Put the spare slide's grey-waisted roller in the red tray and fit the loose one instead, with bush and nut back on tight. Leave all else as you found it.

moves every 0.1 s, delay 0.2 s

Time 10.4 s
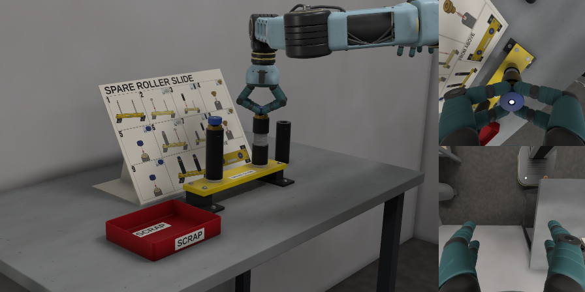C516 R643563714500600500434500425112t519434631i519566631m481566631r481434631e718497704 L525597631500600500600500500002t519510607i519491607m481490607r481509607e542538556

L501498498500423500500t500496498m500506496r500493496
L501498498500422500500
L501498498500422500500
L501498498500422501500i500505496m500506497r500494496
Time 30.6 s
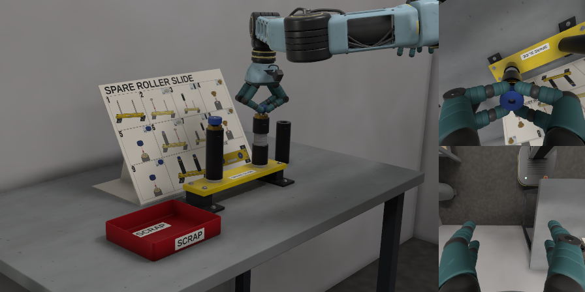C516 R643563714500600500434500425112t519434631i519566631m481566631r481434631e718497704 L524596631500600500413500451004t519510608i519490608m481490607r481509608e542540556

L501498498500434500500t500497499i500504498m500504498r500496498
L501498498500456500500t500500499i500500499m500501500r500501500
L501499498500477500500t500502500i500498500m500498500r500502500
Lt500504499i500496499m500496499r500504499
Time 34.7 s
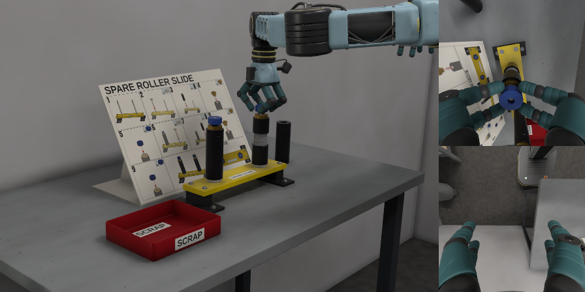C516 R643563714500600500434500425112t519434631i519566631m481566631r481434631e718496704 L525595631500600500555500416014t519515609i519484609m481484609r481516609e542537556

Lt500500499i500501499m500501500r500499500
Lt500499498i500504497m500502498r500497498
Lt500497497i500508495m500505496r500495496
L501500499500496500500r500495496
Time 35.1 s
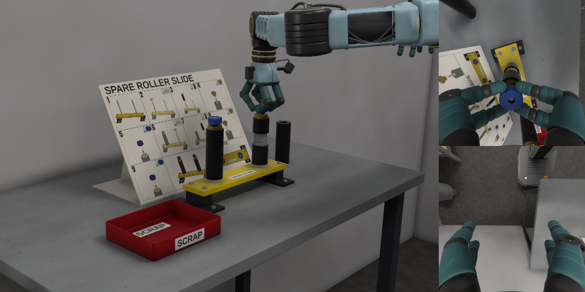C516 R643563714500600500434500425112t519434631i519566631m481566631r481434631e718496704 L525595631500600500551500414011t519512609i519485609m481487609r481513609e542537556

L501499499500476500500t500496498m500506496
L501499499500453500500i500505498m500505497r500496498
L501499499501435500500i500505498e500500500
L501499499501428500500t500496498i500506497m500506496r500495497
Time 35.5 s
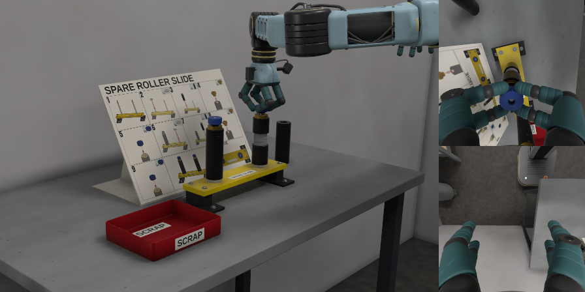C516 R643563714500600500434500425112t519434631i519566631m481566631r481434631e718496704 L525596631500600500562500421006t519511608i519488608m481489608r481511608e542537556

L501499499501425500500i500507496m500507496r500494496
L500499499500425500500t500495497i500508495m500507495r500493495
L500499498500425500500
L501499498500425500500m500508495e500499500
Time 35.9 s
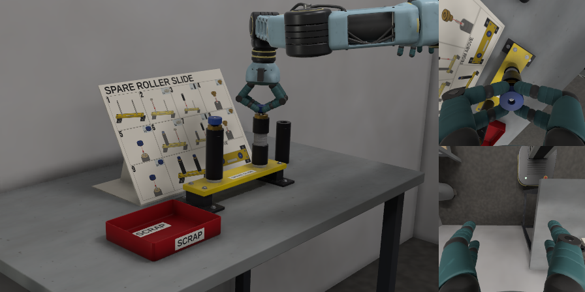C516 R643563714500600500434500425112t519434631i519566631m481566631r481434631e718497704 L525596631500600500600500502004t519510608i519489608m481489608r481510608e542538556

L501499498500425500500t500495497i500507496
L501499498501425500500
L501499498501425500500
L501499498500425500500
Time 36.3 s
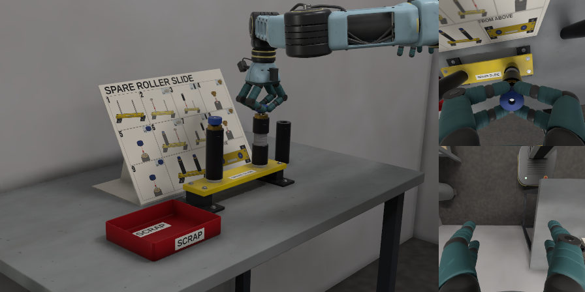C516 R643563714500600500434500425112t519434631i519566631m481566631r481434631e718497704 L525595631500600500564500577004t519510608i519490608m481490608r481510608e542538556

L501499499500425500500
L501499499500425500500
L501499499500425500500
L501499498500425500500e500499500
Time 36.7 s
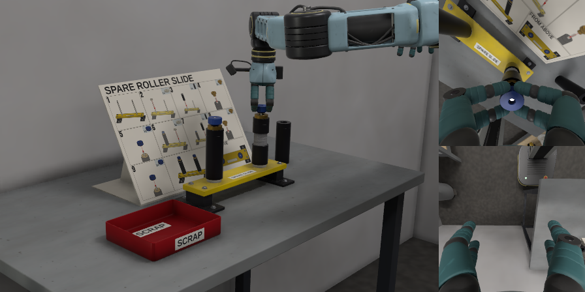C516 R643563714500600500434500425112t519434631i519566631m481566631r481434631e718497704 L525595631500600500494500600004t519510608i519490608m481490608r481510608e542538556

L501499498500425500500
L501499498500425500500
L501499498500425500500
L501499498500425500500
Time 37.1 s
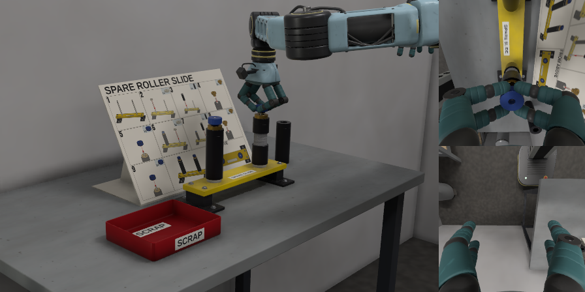C516 R643563714500600500434500425112t519434631i519566631m481566631r481434631e718497704 L525595631500600500421500561004t519510608i519490608m481490608r481510608e542538556

L501499498500425500500
L501499498500425500500
L501499498500425500500
L501499498501425500500e500500500
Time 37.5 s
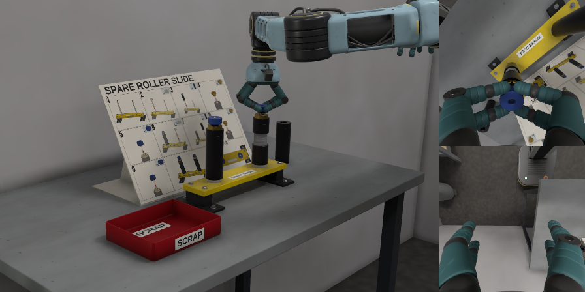C516 R643563714500600500434500425112t519434631i519566631m481566631r481434631e718497704 L525595631500600500402500480003t519510608i519490608m481490608r481510608e542539556

L501499498501425500500i500506496m500506495r500494496
L501498499501429500500
L501497499500449500500
L501496499500472500500i500505497r500495497
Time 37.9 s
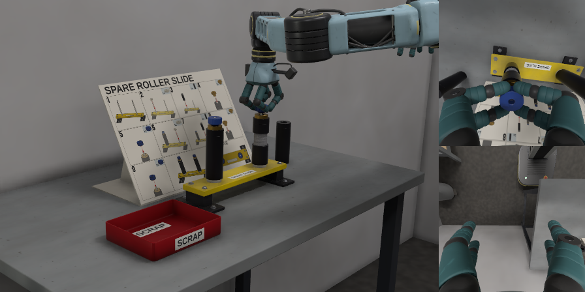C516 R643563714500600500434500425112t519434631i519566631m481566631r481434631e718497704 L525595631500600500451500413003t519509608i519490608m481490608r481510607e542540556

Lt500496498m500506496
hold
Lt500498499i500503499m500504497r500497499
hold
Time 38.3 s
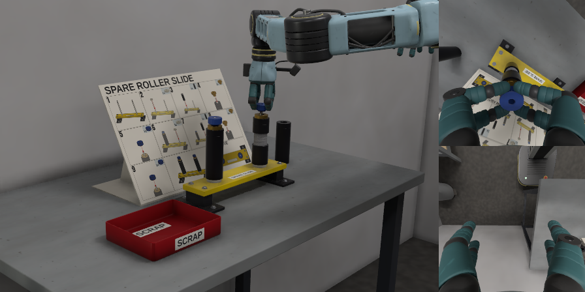C516 R643563714500600500434500425112t519434631i519566631m481566631r481434631e718497704 L525594631500600500484500401003t519510608i519490608m481490608r481510607e542540556

Li500502499m500503498
hold
L501493498
L502482497
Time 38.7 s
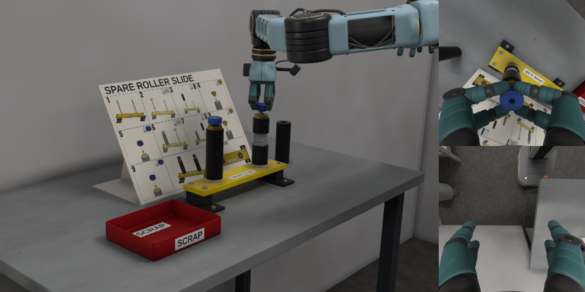C516 R643563714500600500434500425112t519434631i519566631m481566631r481434631e718496704 L525594631500600500484500401005t519510608i519489609m481489608r481510608e542540556

L507477493500503500500i500503498
L516482485500508500500
L526494476500512500500t500497498i500504498m500504497
L535507466500514500500i500505497m500505496
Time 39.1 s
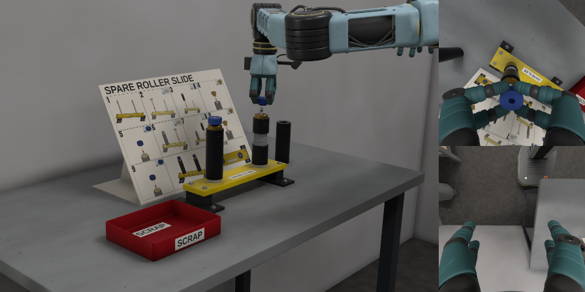C516 R643563714500600500434500425112t519434631i519566631m481566631r481434631e718496704 L526589630500600500482500402005t519510608i519489609m481489608r481510608e542539555

L542517460500515499500t500496497m500506496r500495497
L545524457499516499500
L543532460499516499500
L537542465499516499500r500496498
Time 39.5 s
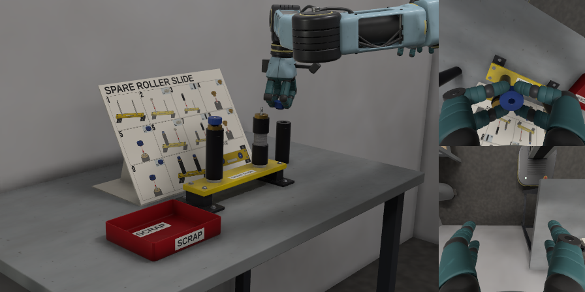C516 R643563714500600500434500425112t519434631i519566631m481566631r481434631e718497704 L537592620499600501467500406004t519510608i519489609m481490608r481510608e544538545

L529552474500516499500
L519560482500516499500
L511565490500515499500e502514500
L506567495500513500500e499517509
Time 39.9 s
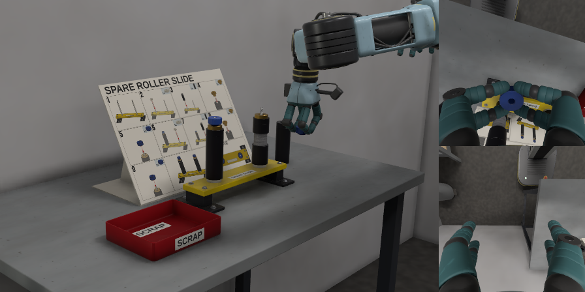C516 R643563713500600500434500425112t519434631i519566631m481566631r481434631e718496704 L549606609500600500450500413004t519510608i519489609m481490608r481510608e549540534

L503566498500510500500e498520514
L502564499e498521515
L501555499
L501542499
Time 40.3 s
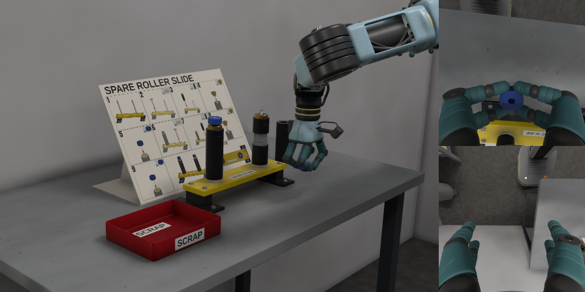C516 R643563714500600500434500425112t519434631i519566631m481566631r481434631e718496704 L550628608501600500439500421004t519510608i519489609m481490608r481510608e549545535

L500528499t500498499i500502499m500503498r500498499
L500515499t500501500i500500501m500499500r500500499
Lt500502500i500498500m500498500r500502500
L501502499t500504500i500496500m500496500r500504500
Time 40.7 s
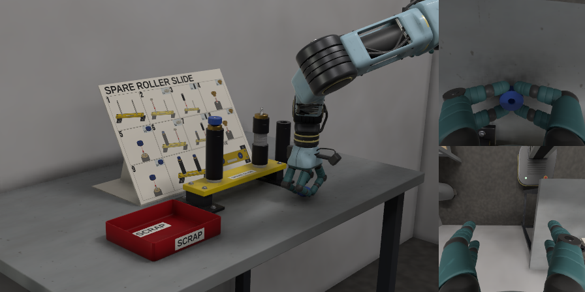C516 R643563714500600500434500425112t519434631i519566631m481566631r481434631e718497704 L550642607501600500438500422005t519510608i519489609m481489608r481510608e549551539

Lt500511500i500489499m500490500r500511500
Lt500513500i500487499m500487500r500514500
hold
Lt500503500i500496500m500496500r500504500
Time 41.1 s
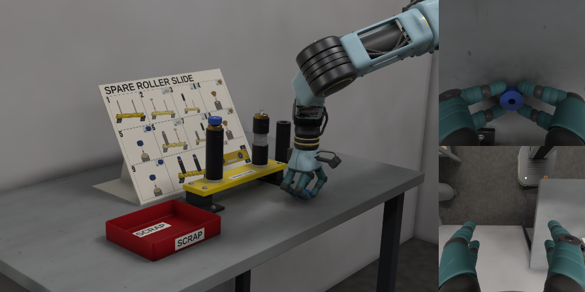C516 R643563714500600500434500425112t519434631i519566631m481566631r481434631e718497704 L551643607500600500438500422019t519518609i519482609m481483608r481517608e549552540

L500496500t500503502i500496502m500496502r500504502
L500483500t500503503i500497503m500497503r500503503
L500467499
L501450499t500501501
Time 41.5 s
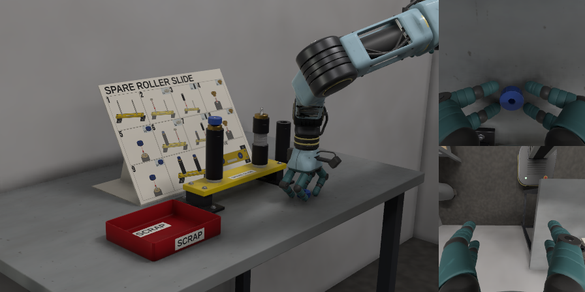C516 R643563714500600500434500425112t519434631i519566631m481566631r481434631e718497704 L551643607500600500438500422034t519525610i519475609m481475609r481525609e549552540

L501438499
L501432499
L500429500
L497430502
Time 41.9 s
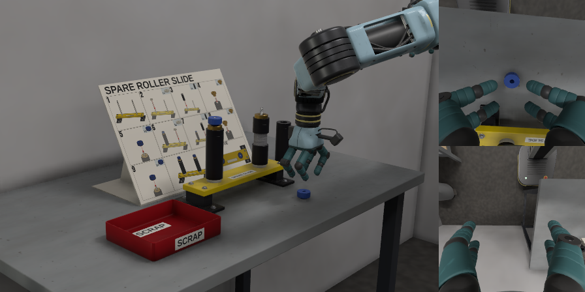C516 R643563714500600500434500425112t519434631i519566631m481566631r481434631e718497704 L550626607500600501438500422038t519527611i519473611m481473611r481527611e549547536

L493431507
L485436514e493485510
L477442523e488487523
L467452532
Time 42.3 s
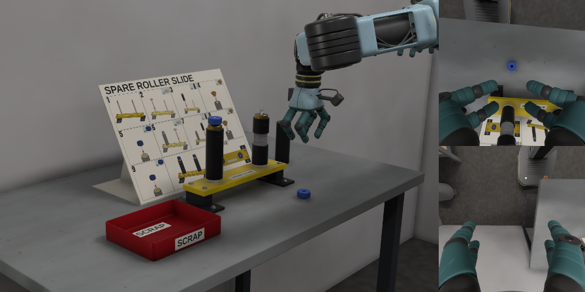C516 R643563714500600500434500425112t519434631i519566631m481566631r481434631e718497704 L549603609500600501438500422038t519527611i519473611m481473611r481527611e549540532

L460462538
L456476542
L457490541
L464504534
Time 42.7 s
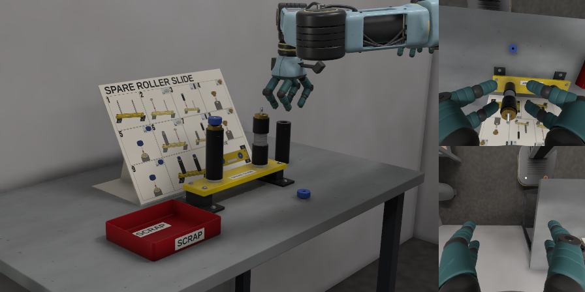C516 R643563714500600500434500425112t519434631i519566631m481566631r481434631e718497703 L536587621501600500438500422038t519527611i519473611m481473611r481527611e544536545

L474512525
L485511514
hold
L498502501
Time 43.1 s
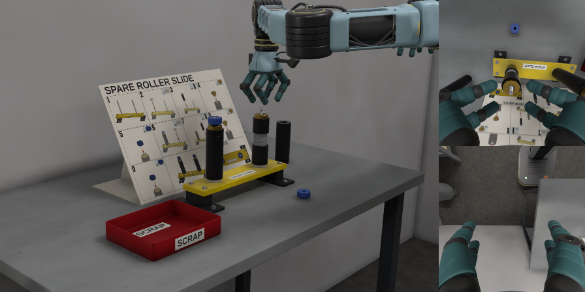C516 R643563714500600500434500425112t519434631i519566631m481566631r481434631e718497703 L526589630501600499438500422038t519527611i519473611m481473611r481527611e542537554

hold
hold
hold
hold
L501509500
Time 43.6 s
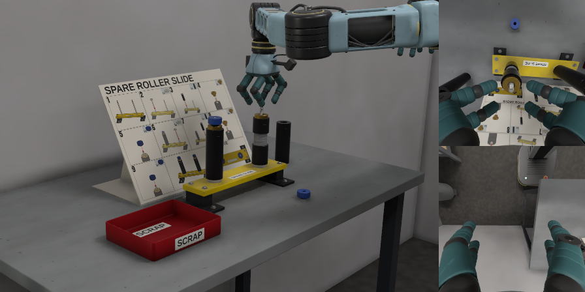C516 R643563714500600500434500425112t519434631i519566631m481566631r481434631e718497703 L525590631500600500438500422038t519527611i519473611m481473611r481527611e542538556

L501518500
L501528500
L500532499
L500530499
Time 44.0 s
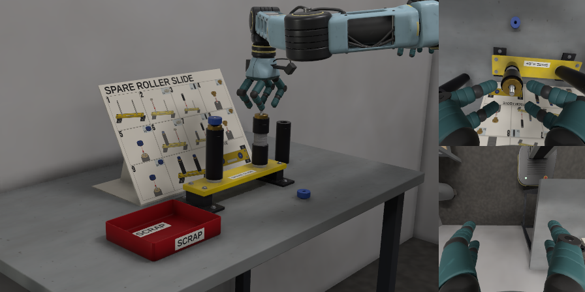C516 R643563714500600500434500425112t519434631i519566631m481566631r481434631e718497703 L525594631500600500438500422038t519527611i519473611m481473611r481527611e542539556

L500526499t500496498i500504498m500504498r500496498
L501517499t500490498i500510498m500510498r500490498
L501509499
Lt500498498i500503498m500503498r500497498
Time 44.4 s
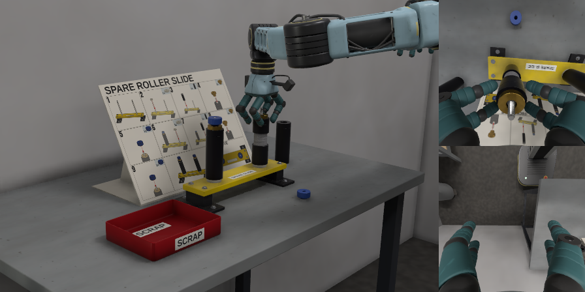C516 R643563714500600500434500425112t519434631i519566631m481566631r481434631e718497703 L524604631501600500438500422030t519523610i519476610m481476610r481524610e542543557

Lt500497497i500505496m500505496r500495496
Lt500495496i500509494m500509494r500492494
hold
Li500507496m500507496r500493496
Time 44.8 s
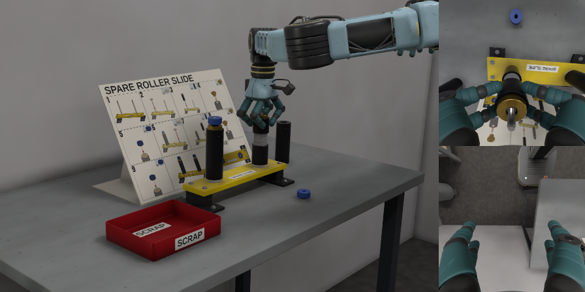C516 R643563714500600500434500425112t519434631i519566631m481566631r481434631e718497703 L525605631500600500438500422022t519519608i519481608m481481608r481519608e542543557

Lr500494497
L501491499m500506497
L501478499
L501461499
L501445499m500507496r500493496
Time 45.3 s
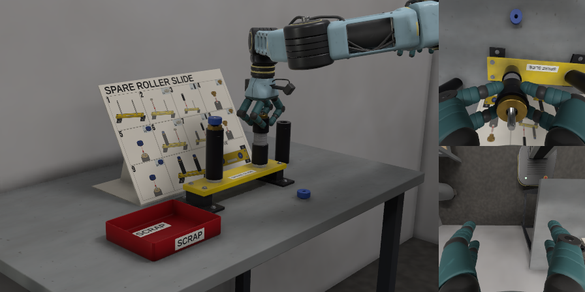C516 R643563714500600500434500425112t519434631i519566631m481566631r481434631e718497703 L525604631500600500438500422020t519518608i519482608m481482608r481518608e542543557

L501435499t500495497i500508495m500508495r500492495
L501427499i500509494m500509494r500491494e498475504
L500427499t500494497i500510494m500510494r500490494e498474506
L500429497e499473509
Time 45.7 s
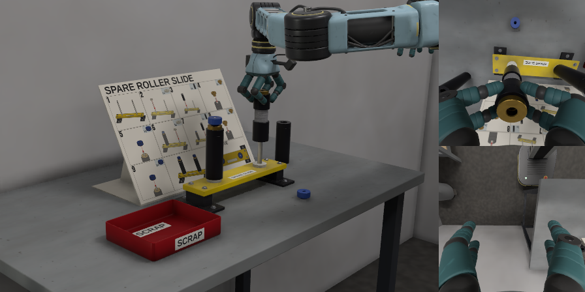C516 R643563714500600500434500425112t519434631i519566631m481566631r481434631e718497703 L524587631500600500438500422020t519518608i519482608m481482608r481518608e542539556

L496440491
L490454481
L481471468
L472485454
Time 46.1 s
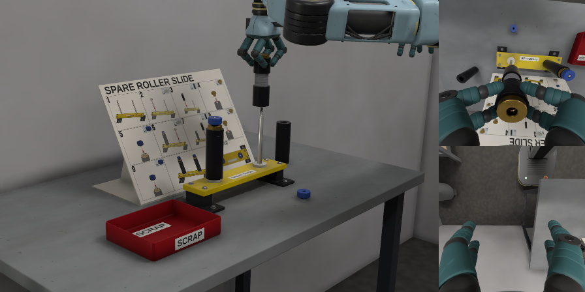C516 R643563714500600500434500425112t519434631i519566631m481566631r481434631e718497704 L524565630500600500438500422019t519518608i519482608m481482608r481518608e541530557

L466495444
L463500439
L462501438
L462501438
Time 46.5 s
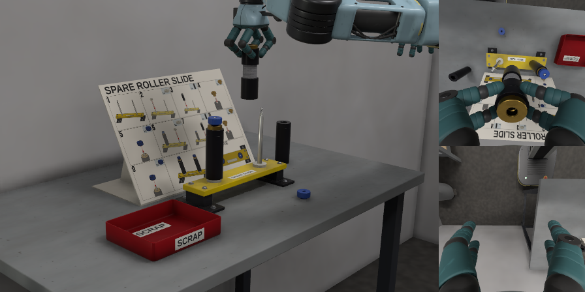C516 R643563714500600500434500425112t519434631i519566631m481566631r481434631e718497704 L514560615500600501438501422019t519518608i519482608m481482608r481518608e543528549

L462504439499500501500
L463509440
L464517442
L466527445
